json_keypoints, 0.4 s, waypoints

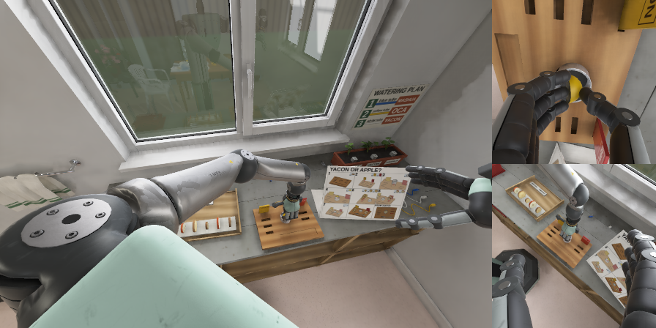R 514 -187 1295, 21 72 -66, 98 -10 19, 126, tips 0 -75 145, 23 74 147, 0 74 147, -23 74 147. L 581 72 838, -4 -1 -100, 74 67 -3, 12, tips 0 16 145, 23 -13 146, 0 -14 146, -23 -13 146. Base. Head 31 46. Camera 125 39 1636, 59 36 -72, 52 -85 0
{"right": {"points": [489.2, -273.8, 1374.0, 442.7, -179.7, 1280.6, 585.3, -194.5, 1309.0], "thumb": [0.0, -75.3, 145.1], "index": [23.0, 73.6, 146.7], "middle": [0.0, 73.6, 146.7], "ring": [-23.0, 73.6, 146.7]}, "left": {"points": [585.0, 73.0, 957.4, 592.7, 82.5, 837.0, 568.8, 60.7, 838.1], "thumb": [0.0, 15.7, 145.0], "index": [23.0, -13.3, 146.3], "middle": [0.0, -14.4, 146.4], "ring": [-23.0, -13.5, 146.2]}, "base": [0.0, 0.0, 0.000], "head": [0.548, 0.804]}

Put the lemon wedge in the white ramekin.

{"right": {"points": [489.3, -273.3, 1374.3, 442.7, -179.4, 1280.7, 585.3, -194.1, 1309.1]}, "left": {"points": [586.0, 74.4, 953.9, 588.7, 78.4, 833.6, 573.9, 64.9, 834.5], "thumb": [0.0, 13.4, 144.2], "index": [23.0, -12.6, 146.1], "middle": [0.0, -12.9, 145.8], "ring": [-23.0, -13.3, 145.5]}, "base": [0.0, 0.2, 0.000]}
